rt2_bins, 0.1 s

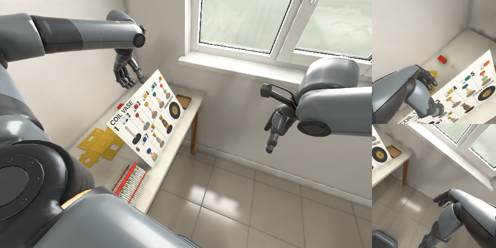R 483 -50 331, -31 0 -95, 95 0 -31, 96, tips 17 -13 122, 29 106 123, 6 107 125, -18 107 121. L 531 509 318, 3 -40 -91, 10 -91 41, 44, tips 17 -16 124, 26 -77 125, 6 -77 125, -15 -77 121. Base. Head 29 49. Camera 119 37 708, 58 32 -75, 48 -88 0

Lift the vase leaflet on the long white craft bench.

0 128 128 128 128 128 128 0 128 128 128 128 128 128 128 128 128 128 128 128 127 135 127 128 128 128 143 128 125 128 128 128 128 128 128 128 128 128 128 128 128 128 128 128
